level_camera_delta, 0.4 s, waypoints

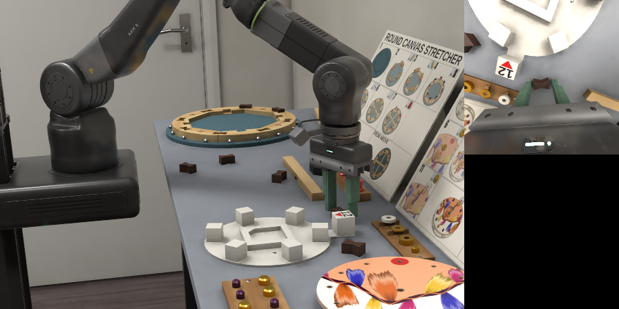R 170 465 1279, 0 100 0, -59 0 81, 42. Base. Camera 488, -1 27 96, 100 5 0

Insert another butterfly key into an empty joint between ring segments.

R500500500500500501479 B500500500
